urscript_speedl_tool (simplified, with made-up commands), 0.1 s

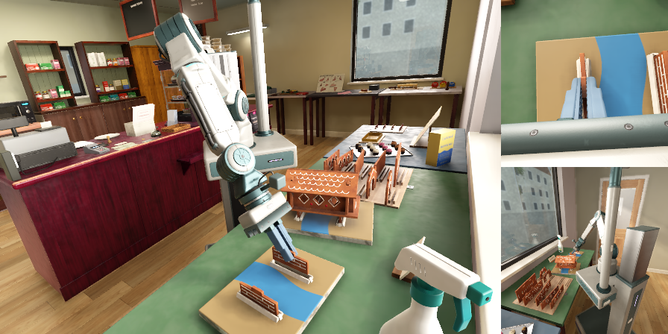R 47 373 473, 44 82 -37, -65 0 -76, 5. Base. Camera 431, -3 34 94, 100 10 0

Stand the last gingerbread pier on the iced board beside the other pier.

speedl(in_tool([-0.017, -0.003, 0.020, 0.00, 0.00, 0.00]), a=5)
rq_move(208)
set_base([0.000, 0.000, 0.00])
